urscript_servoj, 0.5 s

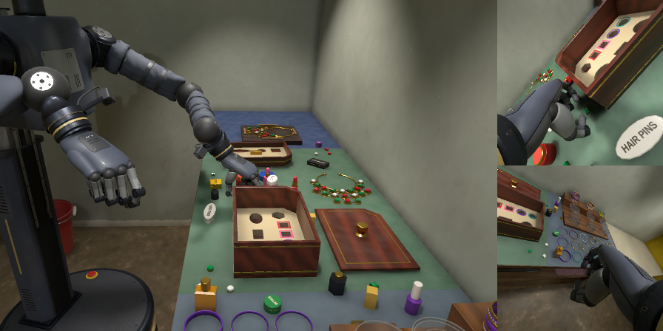R joints 32 77 -30 128 49 -78 60, 478 -364 982, 5 -2 -100, 96 -26 5, 16, tips 17 25 106, 17 68 108, 6 44 74, -10 40 66, -21 39 60. L joints 59 20 -80 86 24 -70 70, 609 32 806, 5 0 -100, -100 4 -5, 18, tips 17 -24 106, 17 -70 108, 6 -43 74, -10 -40 66, -22 -39 60. Torso joints 685. Base. Camera 803 -834 1290, -19 90 -39, 98 22 2
servoj([0.5609, 1.3501, -0.5158, 2.2292, 0.8560, -1.3649, 1.0434]) # right
rq_move(214) # right
set_thumb([0.017, 0.025, 0.106]) # right
set_index([0.017, 0.068, 0.108]) # right
set_middle([0.006, 0.044, 0.074]) # right
set_ring([-0.010, 0.040, 0.066]) # right
set_little([-0.021, 0.039, 0.060]) # right
servoj([1.0299, 0.3525, -1.3971, 1.4956, 0.4210, -1.2141, 1.2175]) # left
rq_move(208) # left
set_thumb([0.017, -0.024, 0.106]) # left
set_index([0.017, -0.070, 0.108]) # left
set_middle([0.006, -0.043, 0.074]) # left
set_ring([-0.010, -0.040, 0.066]) # left
set_little([-0.022, -0.039, 0.060]) # left
set_torso([0.685])
set_base([0.000, 0.000, 0.0000])

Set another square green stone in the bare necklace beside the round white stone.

rq_move(213) # right
set_index([0.017, 0.068, 0.107]) # right
set_middle([0.006, 0.043, 0.074]) # right
set_little([-0.021, 0.039, 0.059]) # right
servoj([1.0028, 0.3438, -1.4034, 1.4634, 0.3921, -1.1767, 1.2260]) # left
set_little([-0.021, -0.039, 0.060]) # left
set_base([0.000, 0.000, 0.0005])
